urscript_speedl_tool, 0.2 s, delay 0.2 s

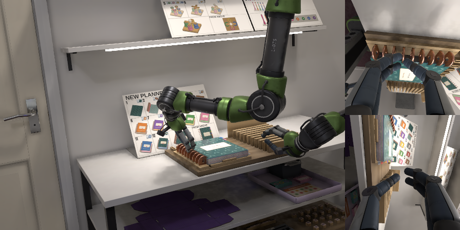R 317 393 1329, -57 -1 82, -14 -98 -11, 9, tips 0 -14 145, 12 12 147, -12 12 146. L 29 426 1409, 38 91 14, -38 2 92, 3, tips 0 10 145, 12 -9 147, -12 -9 146. Base. Camera 1295, -2 21 98, 100 8 0

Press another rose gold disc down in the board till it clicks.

speedl(in_tool([0.000, 0.000, 0.000, 0.00, 0.00, 0.00]), a=5) # right
rq_move(236) # right
set_thumb([0.000, 0.000, 0.000]) # right
set_index([0.000, 0.000, 0.000]) # right
set_middle([0.000, 0.000, 0.000]) # right
speedl(in_tool([-0.002, -0.015, 0.014, 0.00, 0.00, 0.00]), a=5) # left
rq_move(248) # left
set_thumb([0.000, 0.000, 0.000]) # left
set_index([0.000, 0.000, 0.000]) # left
set_middle([0.000, 0.000, 0.000]) # left
set_base([0.000, 0.000, 0.00])
